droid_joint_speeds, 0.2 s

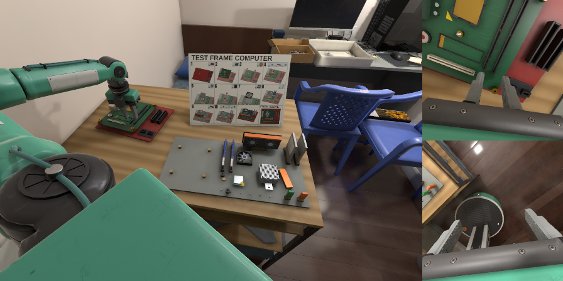R joints 113 56 -91 124 -69 97 -111, 442 -235 284, 0 0 -100, 0 -100 0, 110. L joints 75 103 -88 97 91 -77 28, 361 706 71, 0 1 -100, 57 -82 -1, 30. Torso joints 604. Base. Head 40 47. Camera 114 53 575, 52 44 -73, 64 -77 0

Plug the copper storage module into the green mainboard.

[0.00, 0.00, 0.00, 0.00, 0.00, 0.00, 0.00, 0.00, -0.08, -0.13, 0.15, 0.59, -0.12, -0.06, 0.81, 0.73, 0.000, 0.000, 0.000, 0.00, 0.00, 0.00]
